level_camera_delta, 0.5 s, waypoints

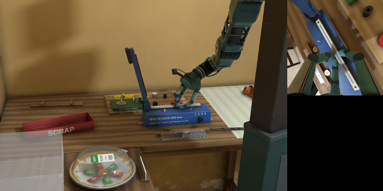R 167 754 1665, -44 89 -11, 71 43 56, 12, tips 0 -11 151, 17 10 154, -11 6 152. Base. Camera 834, 1 39 92, 100 -1 0

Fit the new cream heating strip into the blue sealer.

R500500500500500500521t500487501i504502499m488507501 B500500500
